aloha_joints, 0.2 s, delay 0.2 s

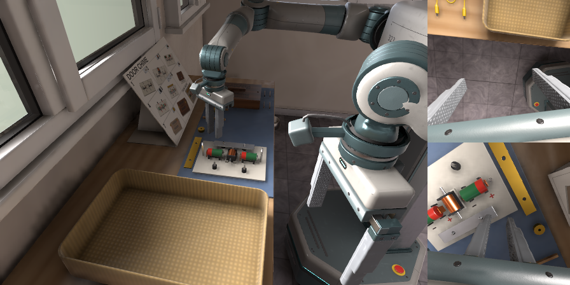R joints 95 17 -102 84 -84 80 27, 655 -41 817, -1 0 -100, 62 -78 0, 29. L joints 105 74 -88 108 99 -104 35, 503 486 974, 0 0 -100, 0 -100 0, 128. Torso joints 593. Base. Camera 704 732 1351, -5 -80 -60, -100 6 0
[1.831, 1.293, -1.533, 1.878, 1.726, -1.821, 0.608, 1.00, 1.650, 0.293, -1.779, 1.463, -1.473, 1.398, 0.479, 0.23, 0.593, 0.000, 0.000, 0.000]

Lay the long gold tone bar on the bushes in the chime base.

[1.831, 1.293, -1.533, 1.879, 1.727, -1.821, 0.608, 1.00, 1.622, 0.288, -1.767, 1.355, -1.489, 1.399, 0.028, 0.23, 0.593, 0.000, 0.000, 0.000]
